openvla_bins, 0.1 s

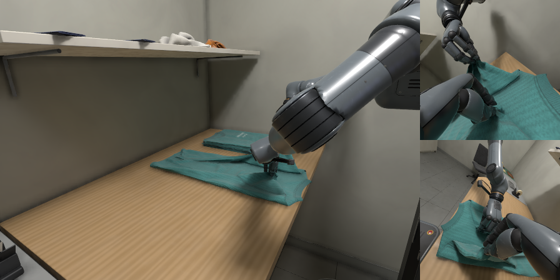R 319 -2 986, 6 95 32, -74 26 -62, 0, tips 15 40 125, 24 52 125, 6 52 126, -13 48 121. L 254 126 937, 16 80 58, -33 60 -73, 0, tips 15 -38 124, 24 -51 125, 6 -52 125, -13 -47 121. Base. Camera 1251, -3 -95 -31

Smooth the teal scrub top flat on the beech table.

128 128 128 128 128 128 0 128 128 128 128 128 128 128 128 128 128 128 128 129 129 129 128 128 128 0 128 128 128 128 128 128 128 128 128 128 128 128 128 128 128
